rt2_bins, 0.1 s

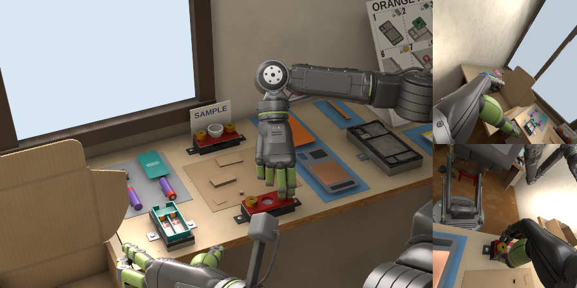R 482 -28 48, -2 0 -100, -74 67 1, 21, tips 16 27 125, 24 64 125, 6 63 125, -10 40 66, -21 39 60. L 276 406 289, 76 -53 -38, -60 -80 -9, 96, tips 15 12 123, 21 -106 124, 4 -106 125, -13 -107 122, -28 -104 102. Base. Camera -271 795 900, 63 -54 -56, -67 -74 -4

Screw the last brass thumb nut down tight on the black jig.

0 129 129 129 129 129 108 239 128 133 128 127 129 128 128 128 128 128 128 128 128 128 128 128 128 128 128 128 128 0 128 128 128 128 128 128 128 128 128 128 128 128 128 128 128 128 128 128
